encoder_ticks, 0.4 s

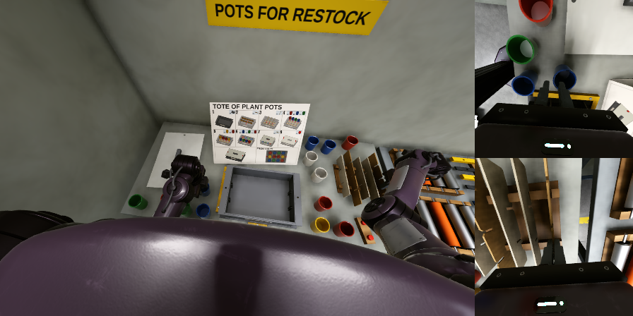R joints 34 21 38 43 38 -80 -79, 465 -598 53, 0 0 -100, 0 -100 0, 2. L joints -22 6 -11 121 11 -98 -89, 331 189 98, 0 0 -100, 100 -1 0, 18. Torso joints 878. Base. Camera 121 7 753, 50 7 -86, 13 -99 0
2434,2283,2480,2539,2478,1142,1146,2,1793,2118,1925,3430,2177,933,1033,18,878,0,0,2048

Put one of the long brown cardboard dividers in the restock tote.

2399,2279,2434,2632,2525,1061,1131,0,1792,2118,1926,3431,2177,933,1032,18,878,0,0,2048
